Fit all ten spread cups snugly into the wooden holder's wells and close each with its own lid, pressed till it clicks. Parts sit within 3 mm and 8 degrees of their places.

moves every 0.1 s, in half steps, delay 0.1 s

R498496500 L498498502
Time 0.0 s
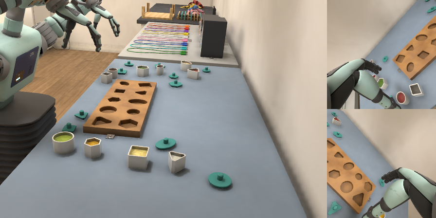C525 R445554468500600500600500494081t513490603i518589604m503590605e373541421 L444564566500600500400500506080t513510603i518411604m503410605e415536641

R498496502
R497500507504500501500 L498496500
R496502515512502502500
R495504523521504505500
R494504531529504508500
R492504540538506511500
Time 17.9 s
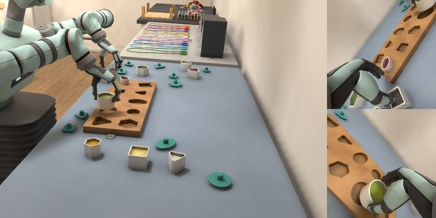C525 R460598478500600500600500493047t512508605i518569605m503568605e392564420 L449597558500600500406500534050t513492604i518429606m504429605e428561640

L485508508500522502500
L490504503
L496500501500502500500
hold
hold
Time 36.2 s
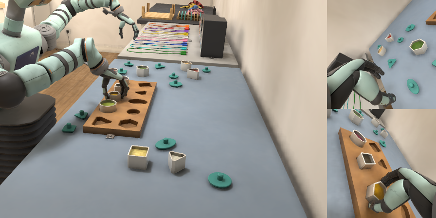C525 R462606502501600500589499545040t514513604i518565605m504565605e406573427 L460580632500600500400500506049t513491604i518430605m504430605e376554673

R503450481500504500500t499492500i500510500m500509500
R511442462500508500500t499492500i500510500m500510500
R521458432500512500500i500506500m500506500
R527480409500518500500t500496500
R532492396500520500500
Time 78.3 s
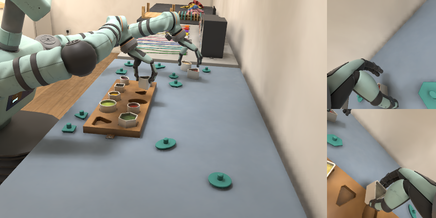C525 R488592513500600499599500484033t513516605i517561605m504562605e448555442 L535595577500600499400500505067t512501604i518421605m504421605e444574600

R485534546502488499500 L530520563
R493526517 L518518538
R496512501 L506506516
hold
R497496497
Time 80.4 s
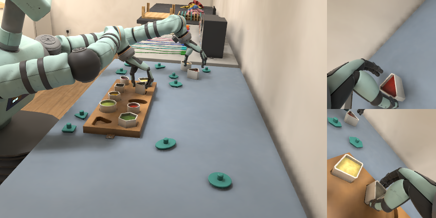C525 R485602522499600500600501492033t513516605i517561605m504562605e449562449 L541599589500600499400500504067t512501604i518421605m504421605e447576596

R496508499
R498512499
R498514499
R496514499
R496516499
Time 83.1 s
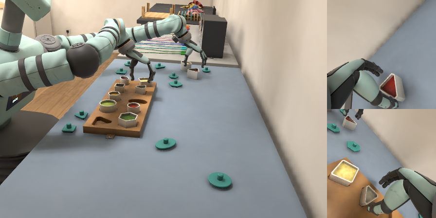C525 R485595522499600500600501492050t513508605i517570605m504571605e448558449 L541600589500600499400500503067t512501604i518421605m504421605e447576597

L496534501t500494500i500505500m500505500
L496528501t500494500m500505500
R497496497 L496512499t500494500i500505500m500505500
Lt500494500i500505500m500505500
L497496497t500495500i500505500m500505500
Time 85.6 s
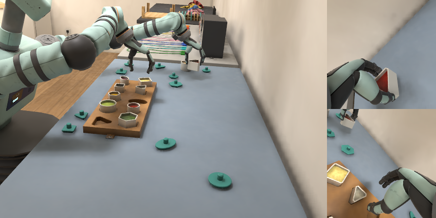C525 R484583516500600500600500492049t513509605i517570605m504571605e447552446 L540594588500600499400500502046t513489605i518431605m503430605e447575597

R481480391e496496397 L449458423500520500500
R482492389e493512394 L442480413500522500500
R482498389e486512398 L441492410500522500500
R480498388e476514395 L439496410499522502500
R481498386e469516399 L439500408499522502500
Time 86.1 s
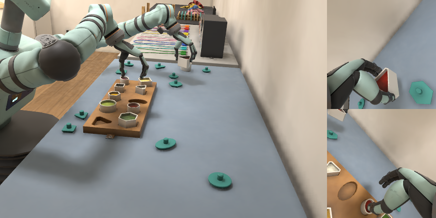C525 R479580486500600501600500492049t513509605i517570605m504571605e444550417 L526587566501600500402501521046t513489605i519431605m503430605e442572602

R483496387e460520399 L441496408498522501500
R481500386e455528404 L439498408498524501500
R480498388 L439496408500524500500
R480498388498502499500 L439496408499522502500
R483498387 L439498408499522502500
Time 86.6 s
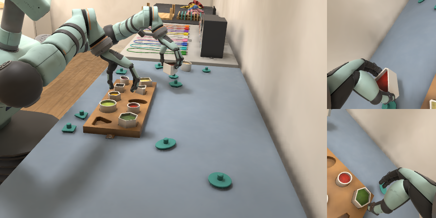C525 R475580455500600501600500492049t513509605i517570605m504571605e432554390 L510587542501600500409501541046t513489605i519431605m503430605e442572602

R483498387 L441498408499524502500
R482498389 L441498408499524502500
R482498391 L441498408498522501500
R482496391 L441496410498522499500
R482496391 L440496412500522500500
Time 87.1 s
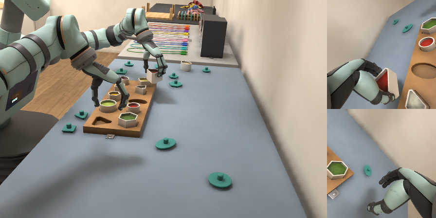C525 R470580425500600500600500492049t513509605i517570605m504571605e408559370 L494587516500600500419500559046t513489605i519431605m503430605e448571595

R482496391 L440498412499522502500
R481498393 L442496413499522502500
R483498399 L442496413500522500500
R487496423 L442496413498522499500
R489496451 L441498414498522499500
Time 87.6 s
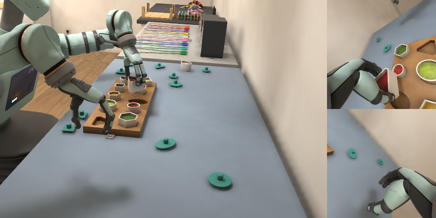C525 R466580394500600500600500492049t513509605i517570605m504571605e377554364 L477587489500600501435499576046t513489605i519431605m503430605e457569576

R494496477 L443498415498522499500
R497496495 L441498414499522502500
L441504414499522502500
L446514420498520499500
L459532440498516499500e508538444
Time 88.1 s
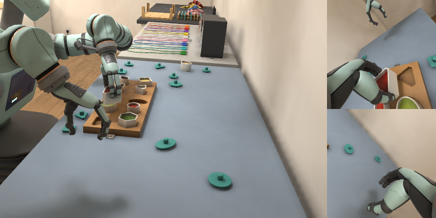C525 R465580391500600500600500492049t513509605i517570605m504571605e375553365 L463589467500600501451499587046t513489605i519431605m503431605e461567559

L471546463498512499500
L485542485498508499500
L494528498
L498512501
hold
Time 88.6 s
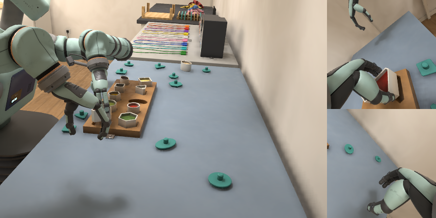C525 R465580391500600500600500492049t513509605i517570605m504571605e375553365 L458599460500600500458500591046t513489605i519431605m503431605e462576551

hold
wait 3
R499496504 L498496506
R498496506 L500496508
hold
hold
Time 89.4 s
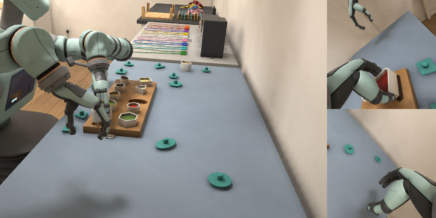C525 R465580391500600500600500492049t513509605i517570605m504571605e375553365 L458599460500600500458500591046t513489605i519431605m503431605e462576551

R497496503
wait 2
L496500505
L494504507499500502500
L494504505
L497506503
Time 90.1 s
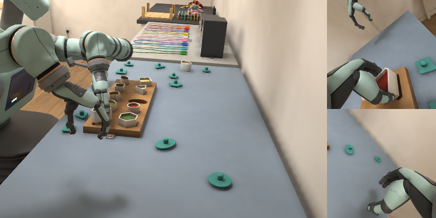C525 R465580391500600500600500492049t513509605i517570605m504571605e375553365 L458600461499600500458500591046t513489605i519431605m503431605e462576552

L498506501
L499506502
L499508504i498526494m501514497
L497508503
L498510501
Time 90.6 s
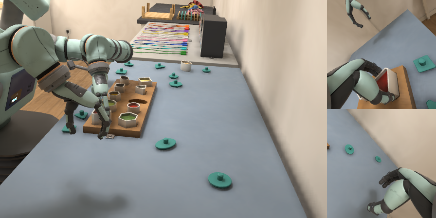C525 R465580391500600500600500492049t513509605i517570605m504571605e375553365 L458602461499600500458500591046t513489605i518431605m504430605e462578552

L498512501
L499514502
L499516502
L498518501
L498520501
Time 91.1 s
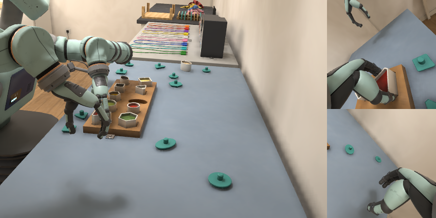C525 R465580392500600500600500492049t513509605i517570605m504571605e375553364 L458604461500600499458500591046t513489605i517431605m504431605e462580553

L499520502
L498518501
L497520503
L499524504502502501500
hold
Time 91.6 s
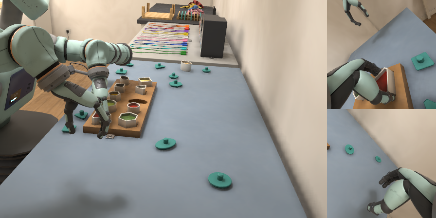C525 R465580391500600500600500492049t513509605i517570605m504571605e375553364 L457606461500600499458501591045t513489605i517431605m504431605e462582553

hold
hold
Rt500499500i500501501m500498500
Rt500495500i499506501m500489496
Rt500488500i497512500m500475483
Rt500484499i496515498m501471468
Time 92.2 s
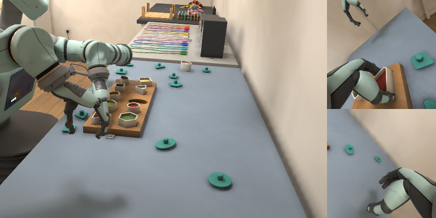C525 R465580391500600500600500492050t513506605i517574606m504564603e375553364 L458607461500600499458500591046t513489605i516431605m504431605e462582553

Rt500485499i496512498m502478466
Ri498507498m501490475
hold
Rm500499495
Rm500500498
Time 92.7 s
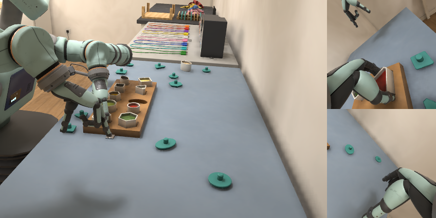C525 R465580391500600500600500492059t513490603i513586605m505537564e375553364 L458607461500600499458500591046t513489605i516431605m504431605e462582553

hold
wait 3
R511504513500496500500t500507501i500497500 L499506504t502470492i501520496m500510498
R525512528500490500500t500513501i500492500 L499498504t500489499i500507500m500504500
R545522546500482500500t500516501i500489500 L497498503t500501500i499500500m500499500
R558528565500478500500t500513500 L497498503t500501500i499499500
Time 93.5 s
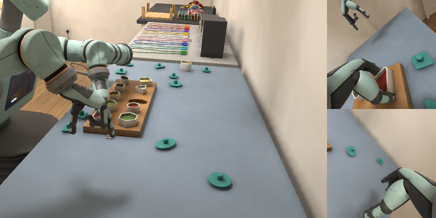C525 R469582395500600500600500497047t513498604i513579606m505537563e379555364 L458606461499600500458500591047t513490605i517430605m504430605e462581553

R564530573501476498500t500513500i500492499 Lt500502500i500499500m500499500
R566530575501476498500t500514500i500489500 L497496503t500502500i500498500m500498500
R566532573498476499500i500488500 L498482501t500506499i500495500m500495500
R566534573499478498500t500503500i500496500m500500499 L499466502i501493500m500493500
R566534573501478498500t501514497i501485497m500500498 L500450506500498500500t500505500m499494500
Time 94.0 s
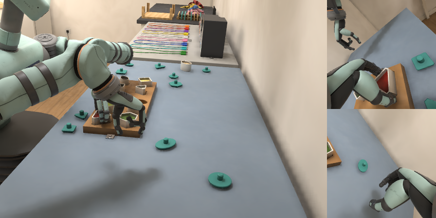C525 R490593416500600500598500521020t513517604i513563605m505537563e410569368 L458603461499600500458500591059t513496604i516424605m504424605e462578552

R566534573501476498500t500501500i500496500m501500500 L502442515500494500500i501499500m499498500
R566534573501476498500t501507499i501491499m501500500 L516456540500486500500t499500500i501502500m499502500
R564532568501478498500t501517495i502482494m500500498 L531478567500478500500m500503500e495492559
R549526554501482498500t500497501i500503501m500500501 L541492589500472500500t500499500e491502574
R531518536499486498500i499509502 L545498598500468500500i500501500
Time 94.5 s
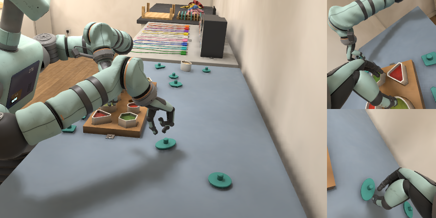C525 R507602434500600500591500541000t514531602i514547602m505537561e429579382 L464594474499600500444500583061t513497604i518424605m503424605e460571565

R514506517 L546496601500468500500
R501498504 L546496601502470501500
R496498501500500500500 L546498601502470501500
L548498601502468501500
L550498602502468501500
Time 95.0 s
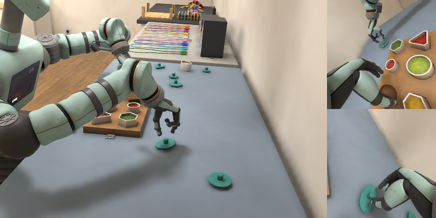C525 R509603436500600500590500544016t513519605i513560605m506537563e431580383 L476594499499600500424500565060t513497604i518424605m504424605e454570584

L548498599500468500500e461508562
R498496499 L547498599500468500500
L548498601502470499500
L546498601502470499500
L547498599502468501500
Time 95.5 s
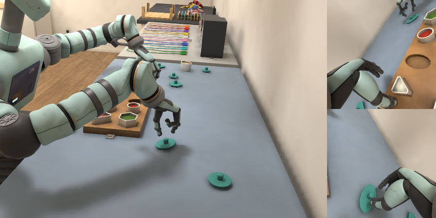C525 R509603436500600500590500544017t513519605i513560605m506537563e431580383 L490594527499600500408499540060t513497604i518424605m504424605e442570602

L547498599502468501500
L548498599501468498500
L547496599501468498500
L547496599502470501500
L547498599502470501500
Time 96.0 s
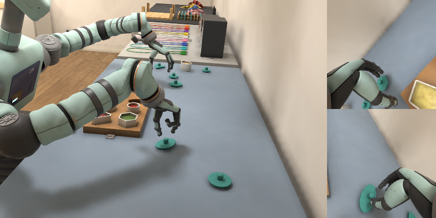C525 R509603436500600500590500544017t513519605i513560605m506537563e431580383 L504594555499600499401499511060t513497604i518424605m504424605e432568611

L547498599501468498500
L548498599501468498500
L548498599502468499500
L547498597502468499500
L547496597502470499500
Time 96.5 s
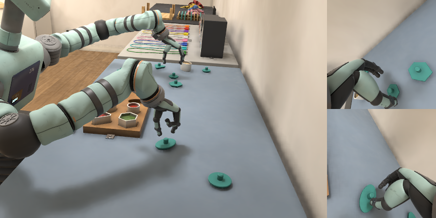C525 R509603437500600500590500544017t513519605i513560605m506537563e431580383 L517594583499600499402498481060t513497604i518424605m504424605e430569613

L547496597502470499500
L547500597502468499500
L548508595501468498500
L545516588502470499500
L534520568502476499500
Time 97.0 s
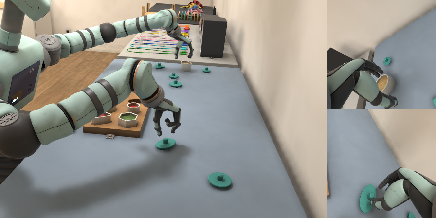C525 R509603437500600500590500544017t513519605i513560605m506537563e431580383 L532596613499600498413498451060t513497604i518424605m504424605e440571605

L521518542502482499500
L510508517502490499500
L502500501
hold
hold
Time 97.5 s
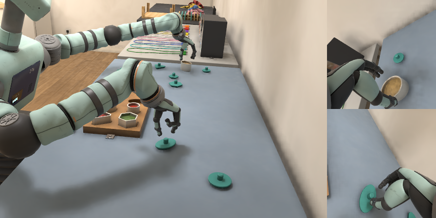C525 R509603437500600500590500544017t513519605i513560605m506537563e431580383 L535599619499600499418498443060t513497604i518424605m504424605e443572601

hold
hold
L495496494
R497498497 L494496492
hold
hold
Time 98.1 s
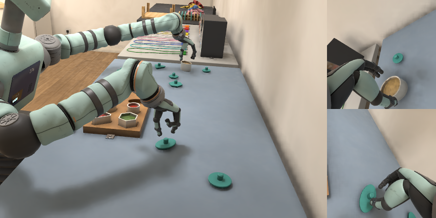C525 R509603436500600500590500544017t513519605i513560605m506537563e431580383 L535599618499600499417499444060t513497604i518424605m504424605e443572601

R499496498
hold
L497498497
L496512499500506500500
L497526503500512500500t500497500i500502500m500502500
L497530503501510498500t500494500i500505500m500505500
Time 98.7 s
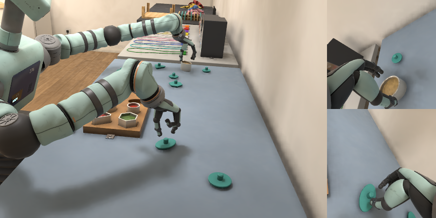C525 R509603436500600500590500544017t513519605i513560605m506537563e431580383 L535602618499600499416499446060t513497604i518424605m504424605e442574602

L496526501i500505500m500505500
L496514499t500495500i500505500m500505500
Lt500495500i500505500m500505500
Lt500495500i500505500m500505500
Lt500495500i500505500m500505500
